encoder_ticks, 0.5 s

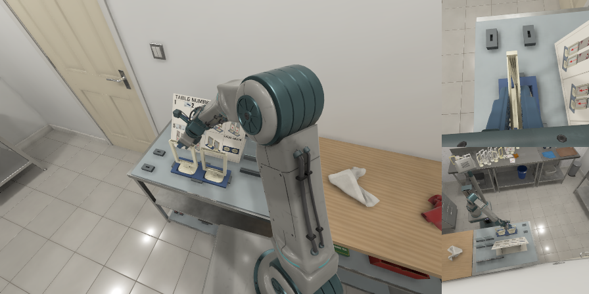R joints -43 28 0 106 -126 -30 -88, 425 463 209, 3 59 -81, 100 -6 0, 12. Torso joints 598. Base. Camera -1 170 746, 64 16 -75, 25 -97 0
1564,2364,2053,3256,618,1708,1044,12,598,0,0,2048

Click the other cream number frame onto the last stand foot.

1559,2359,2046,3253,607,1699,1059,0,598,0,0,2048
